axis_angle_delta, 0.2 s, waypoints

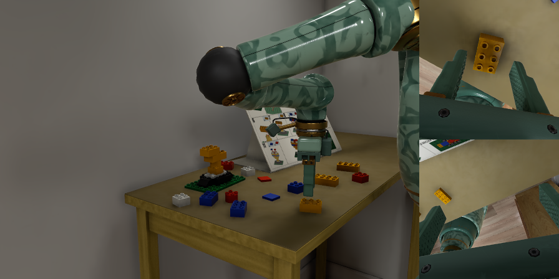R 543 -361 1188, 0 0 -100, 0 -100 0, 110. L 278 214 856, 0 0 -100, 59 -81 0, 51. Base. Camera -269 876 1134, 80 -57 -19, -58 -81 -2

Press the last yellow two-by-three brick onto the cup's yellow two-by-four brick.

right position: 0.0 0.0 0.0
left position: -0.1 0.0 -0.6; rotation: 0.07 0.06 -1.00 1.1
base: 0.0 0.0 0.0
